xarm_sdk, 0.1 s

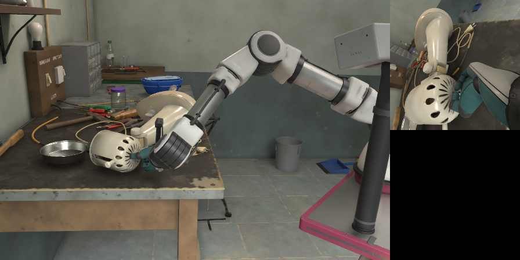R 859 360 51, 92 27 -28, 12 -89 -44, 0, tips 18 38 104, 19 58 106, 6 44 70, -10 40 63. Camera 87 989 457, 62 -73 -30, -76 -65 3
arm.set_servo_cartesian([859.4, 359.9, 51.4, -122.7, -58.5, -45.1])
arm.set_gripper_position(0)
arm.move_thumb(17.7, 37.5, 104.2)
arm.move_index(18.6, 58.3, 105.9)
arm.move_middle(6.4, 43.7, 70.4)
arm.move_ring(-10.0, 40.4, 62.5)

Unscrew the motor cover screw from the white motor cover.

arm.set_servo_cartesian([860.0, 361.4, 53.3, -99.0, -38.2, -69.3])
arm.set_gripper_position(39)
arm.move_thumb(17.7, 32.5, 106.2)
arm.move_index(18.3, 61.0, 107.2)
arm.move_middle(6.5, 43.7, 72.4)
arm.move_ring(-10.0, 40.4, 66.5)
